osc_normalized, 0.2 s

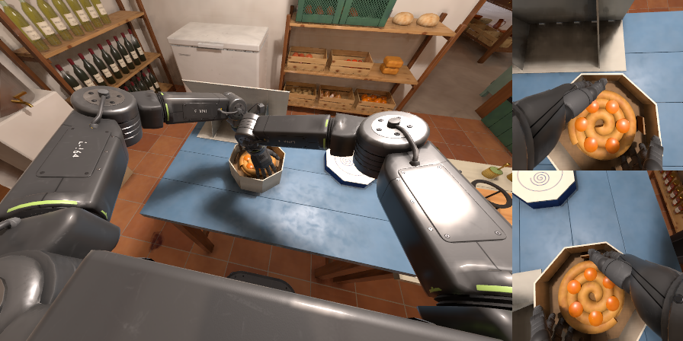R 544 73 107, 65 26 -72, -47 -60 -64, 32, tips 57 73 72, 27 114 88, 5 122 92, -19 116 88, -39 97 77. L 569 92 108, -40 -57 -72, -69 -32 65, 32, tips 58 -74 72, 28 -114 88, 5 -122 92, -18 -115 88, -40 -97 77. Base. Camera 127 15 597, 58 11 -81, 18 -98 0

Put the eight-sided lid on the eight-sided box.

[-0.002, -0.014, 0.001, 0.000, 0.000, 0.000, 0.19, 0.000, 0.000, 0.000, 0.000, 0.000, 0.000, 0.000, 0.000, 0.000, 0.000, 0.000, 0.000, 0.000, 0.000, 0.000, 0.000, 0.000, 0.000, 0.000, 0.000, 0.000, 0.20, 0.000, 0.000, 0.000, 0.000, 0.000, 0.000, 0.000, 0.000, 0.000, 0.000, 0.000, 0.000, 0.000, 0.000, 0.000, 0.000, 0.000, 0.000]
